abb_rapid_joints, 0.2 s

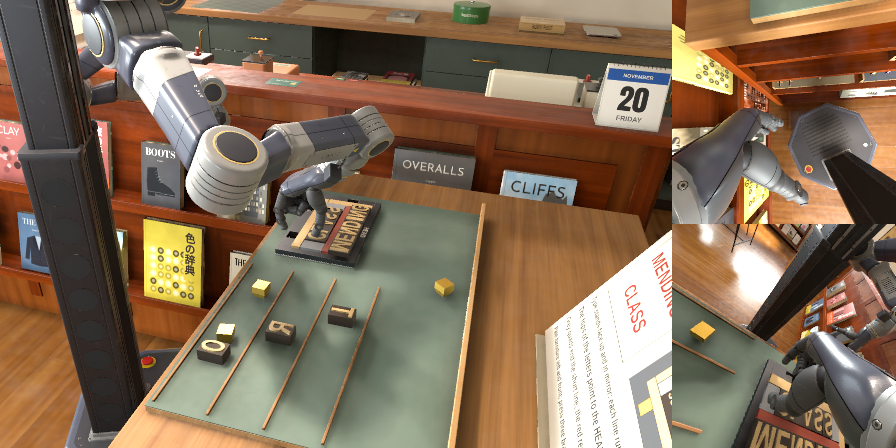R joints 53 63 -96 87 98 -101 -116, 343 -208 77, -2 1 -100, -90 44 3, 31, tips 15 15 124, 15 78 125, 6 44 74, -10 41 64, -21 39 58. L joints 20 -42 -15 125 0 -80 0, 163 126 -9, -52 -22 -82, -84 -4 54, 96, tips 15 12 123, 21 -106 124, 4 -106 125, -13 -107 122, -28 -104 102. Torso joints 672. Base. Camera 263 -1153 645, 13 85 -51, 99 -14 3
T_ROB_R: MoveAbsJ [53.2,63.4,-96.2,86.5,97.9,-100.8,-116.2], vmax, fine, tool0;
T_ROB_R: g_MoveTo 30.7;
T_ROB_R: Set_thumb [15.2,15.4,124.0];
T_ROB_R: Set_index [15.0,78.4,125.5];
T_ROB_R: Set_middle [6.4,43.8,73.7];
T_ROB_R: Set_ring [-10.1,40.7,63.6];
T_ROB_R: Set_little [-21.3,39.1,58.0];
T_ROB_L: MoveAbsJ [19.7,-42.3,-15.1,124.9,-0.4,-79.8,0.4], vmax, fine, tool0;
T_ROB_L: g_MoveTo 96.0;
T_ROB_L: Set_thumb [15.1,12.0,123.1];
T_ROB_L: Set_index [21.1,-105.7,124.2];
T_ROB_L: Set_middle [4.0,-106.2,125.3];
T_ROB_L: Set_ring [-12.5,-106.9,121.5];
T_ROB_L: Set_little [-28.1,-104.4,102.2];
Set_torso [671.9];
Set_base [0.0,0.0,0.0];

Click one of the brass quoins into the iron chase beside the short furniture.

T_ROB_R: MoveAbsJ [63.5,66.5,-102.2,91.2,98.8,-99.7,-121.0], vmax, fine, tool0;
T_ROB_R: g_MoveTo 31.0;
T_ROB_R: Set_thumb [15.4,15.4,124.1];
T_ROB_R: Set_index [14.9,77.7,125.5];
T_ROB_R: Set_middle [6.4,43.8,73.9];
T_ROB_R: Set_ring [-10.2,40.7,64.7];
T_ROB_R: Set_little [-21.3,39.1,60.0];
T_ROB_L: MoveAbsJ [19.7,-42.3,-15.2,124.8,-0.4,-79.7,0.4], vmax, fine, tool0;
